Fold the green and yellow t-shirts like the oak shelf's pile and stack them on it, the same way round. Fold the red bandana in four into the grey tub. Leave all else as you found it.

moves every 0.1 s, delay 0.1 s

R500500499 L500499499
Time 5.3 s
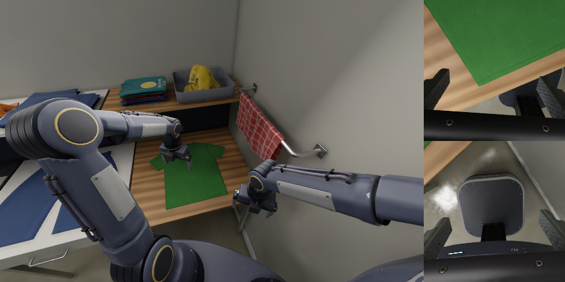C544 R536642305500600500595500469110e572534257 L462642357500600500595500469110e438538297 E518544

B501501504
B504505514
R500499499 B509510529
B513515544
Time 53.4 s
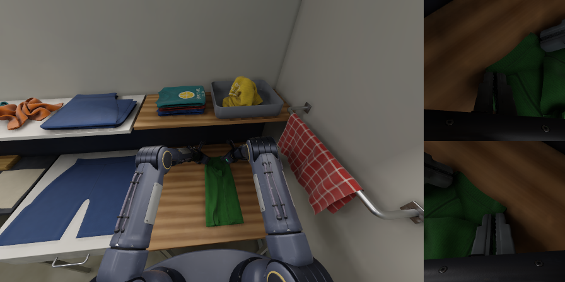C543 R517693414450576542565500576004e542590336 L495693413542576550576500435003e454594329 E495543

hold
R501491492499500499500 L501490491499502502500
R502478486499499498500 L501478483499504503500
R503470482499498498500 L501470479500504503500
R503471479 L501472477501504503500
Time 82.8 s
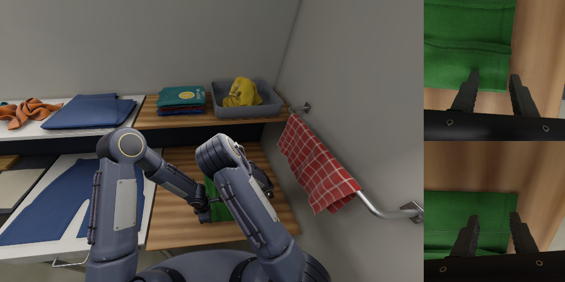C543 R534688325472596496518501402037e505569312 L498690320521598501508500400037e443567317 E495543

hold
hold
R500499499500500500500
hold
R501500499 L500500498
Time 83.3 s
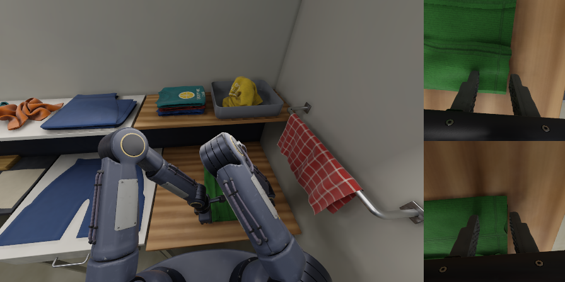C543 R533691322469595498508500400037e507571314 L498691320521598501508500400037e444568318 E495543

R502501498 L499501496
R502502498
R500502498 L500501498
R499502499 L501502499
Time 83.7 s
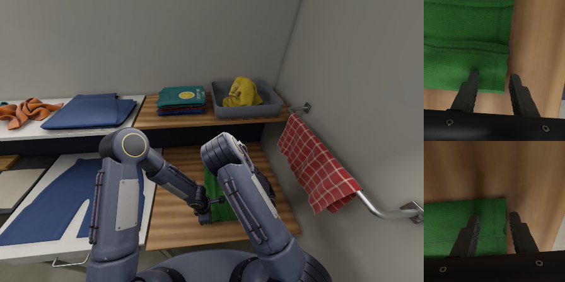C543 R533691322469595498508500400037e507571315 L498691319521598502508500400037e445568317 E495543

R499502499
R500502500 L500501499
R500502500 L500501499
R499502499 L500502499
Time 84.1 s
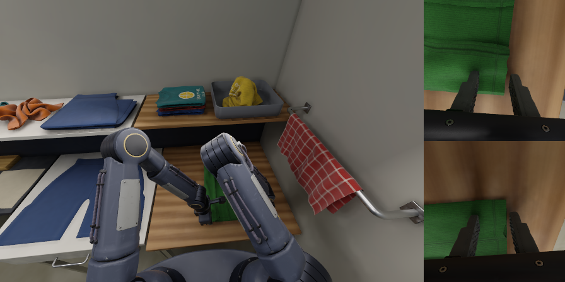C543 R533692322469595498508500400037e507572315 L498692319521598502508500400037e445568318 E495543

L501502499
R499501499 L501502499
R499502499 L501502499
L500502499
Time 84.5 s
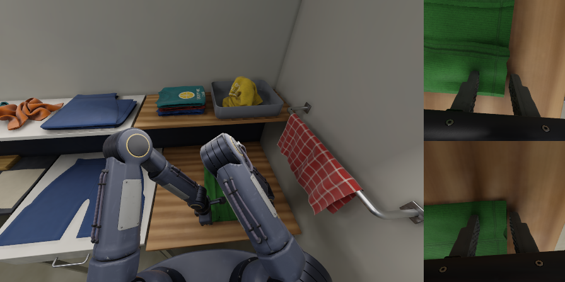C543 R533693322469595498508500400037e507573316 L499693319521598502508500400037e446568318 E495543

R500502499
R500502499 L500501499
R499502499 L501502499
hold
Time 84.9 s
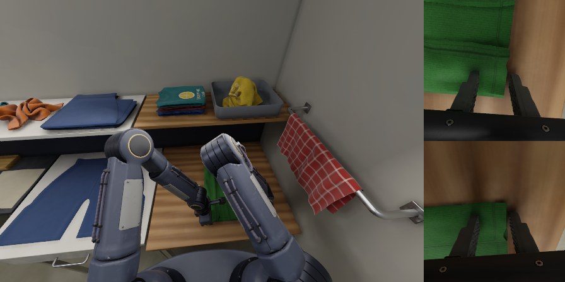C543 R533694322469595498508500400037e507573316 L499694319521598502508500400037e447569318 E495543

R499502499500500500496 L501501499500500500496
L500501500
R500501500499500500490 L500501501500500499491
R499501501 L500501501
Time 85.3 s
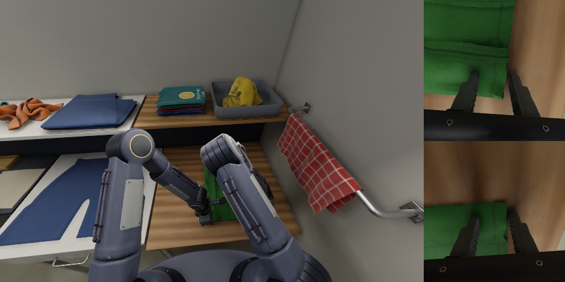C543 R533694322469595498508501400036e507573316 L499694319521598502508500400037e448569319 E495543

R500502501499500500496 L500501501500500500487
R500502501 L500501501
R500501501500500500496 L500501501500500500495
R500502502 L500501501
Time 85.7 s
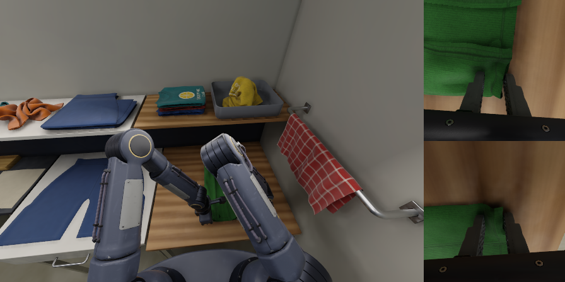C543 R532694323469595498508500400020e507573316 L499694320521598502508500400019e447570319 E495543

R500502501500500500495 L499502500500500500495
R500501502 L499502501
R500501501499500500495 L499501501500500500496
R500502501 L500501502
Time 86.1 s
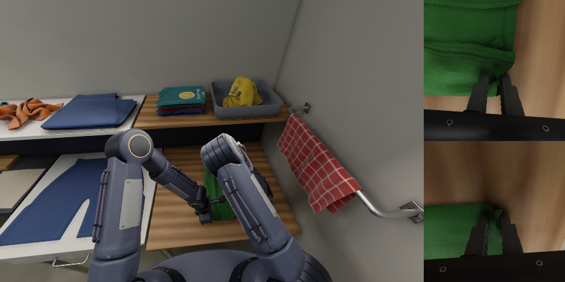C543 R532694324469595498508501400010e507573317 L499694321521598502508501400011e446570319 E495543

R500502501500500500497 L500502501499500500497
L499502501
R500501501 L499501501
R500501502 L499502502
